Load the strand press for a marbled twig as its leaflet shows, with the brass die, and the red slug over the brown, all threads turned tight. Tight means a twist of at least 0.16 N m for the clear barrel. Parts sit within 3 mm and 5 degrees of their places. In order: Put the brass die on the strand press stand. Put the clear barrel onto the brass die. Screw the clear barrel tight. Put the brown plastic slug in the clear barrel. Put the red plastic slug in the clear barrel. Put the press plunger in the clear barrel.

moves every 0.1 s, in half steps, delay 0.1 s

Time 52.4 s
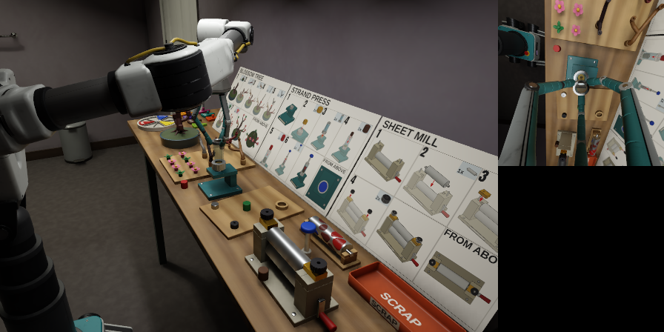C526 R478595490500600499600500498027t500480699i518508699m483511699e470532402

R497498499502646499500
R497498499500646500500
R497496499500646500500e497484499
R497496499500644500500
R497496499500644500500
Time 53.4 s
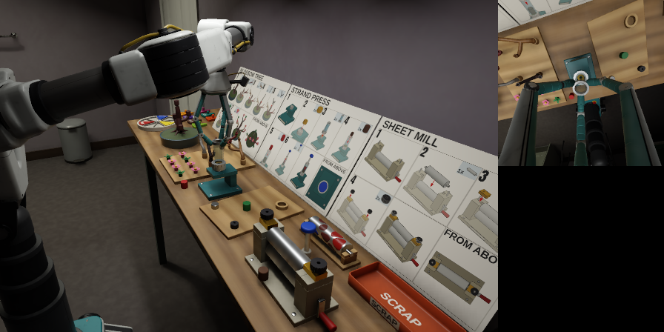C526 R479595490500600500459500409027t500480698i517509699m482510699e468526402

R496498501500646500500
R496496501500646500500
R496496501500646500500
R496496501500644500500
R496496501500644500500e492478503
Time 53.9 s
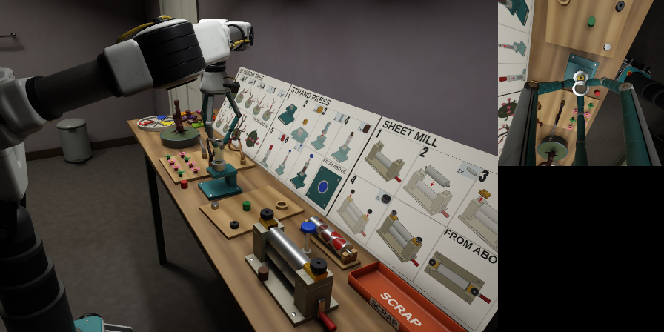C526 R479596490500600500401500485027t500480698i517509699m482510699e467522401

R496496501500646500500
R497496502500646500500i476489490m524486490
R497496502500646500500
R498496501499644498500
R498496501500644500500
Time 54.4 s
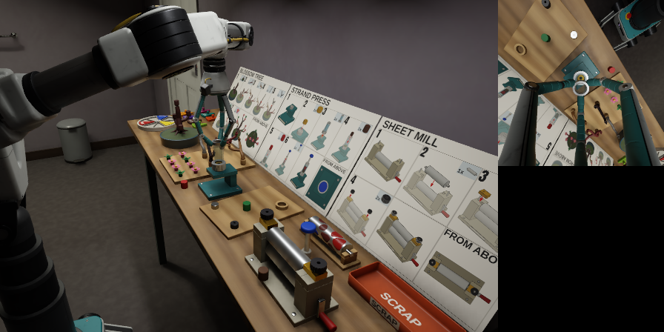C526 R478596490500600500433500574027t500480698i517509699m482510699e466517402

R498496501500638500500e488472504
R498496501500602500500
hold
hold
hold
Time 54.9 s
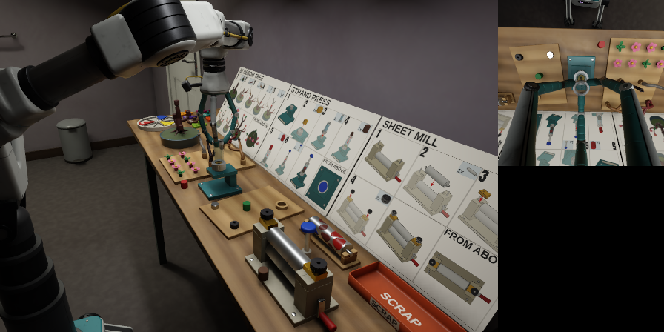C526 R478596490500600500509500600027t500481698i517509699m482511699e463512403

R497496499500504500500
Rt500516495i474489490
hold
hold
R498496501499498498500t500512496i480492493m518489493
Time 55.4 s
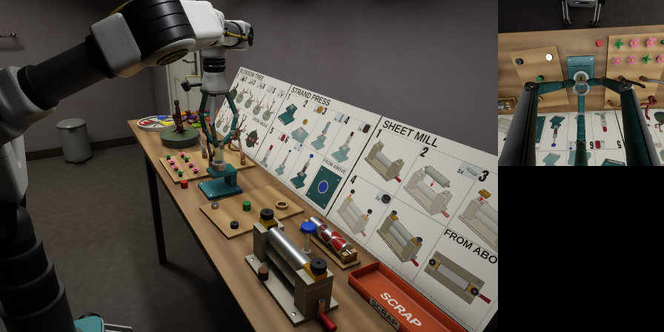C526 R478596490500600500511500599027t500481698i517509699m482511699e463512402

R498496501499494498500t500504499i493497498m506496498
R498496501500484500500t500499500i501500500m499500500
R498496501500470500500t500499500i501501500m499501500
R498496501500436500500t500498500i501501500m499501500
R497498499500400500500t500498500i501501500m498501500
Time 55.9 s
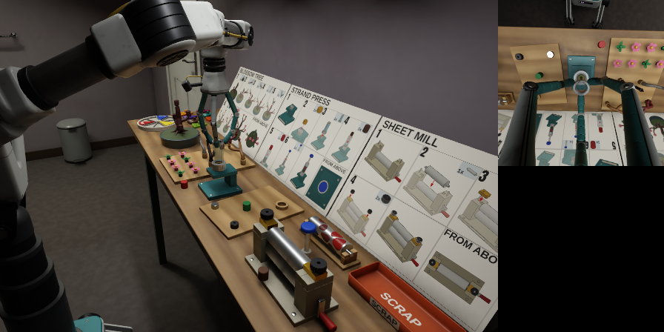C526 R479595490500600500501500600032t500479699i520511700m481512699e464513402

R496498501500374500500t500495500i504502500m496502500
R497498499500362500500t500495500i505502499
R497498502500358500500t500497501i503502500
R497498502499356498500t500499501
R497498502499354498500
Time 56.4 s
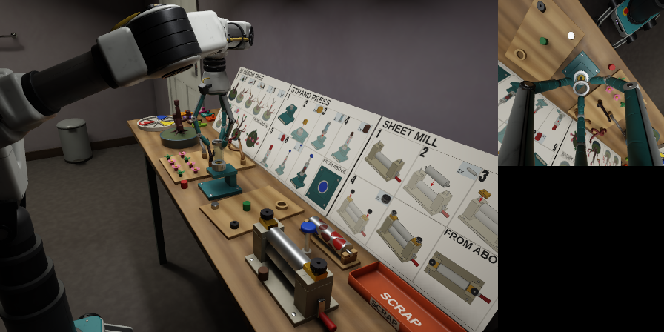C526 R478595490500600500425500566042t500473699i524514699m477514700e466517402

R498498501499354498500
R497498499500356500500
R497498499500356500500e506518498
R496498501500356500500
R497498502500354500500
